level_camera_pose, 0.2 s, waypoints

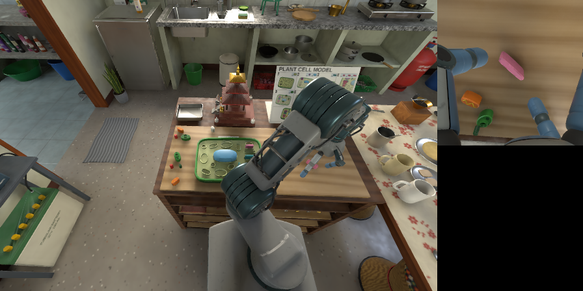R 437 660 426, 7 100 6, -69 0 73, 79, tips 0 -49 157, 124 0 138, 0 49 158, -124 0 138. Base. Camera 742, 0 80 60, 100 0 0
R609665357507600506431500573079t500500500i500500500m500500500r500500500 B500500500

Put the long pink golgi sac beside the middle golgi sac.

R609671357507600506431501573068t500505500m500495500
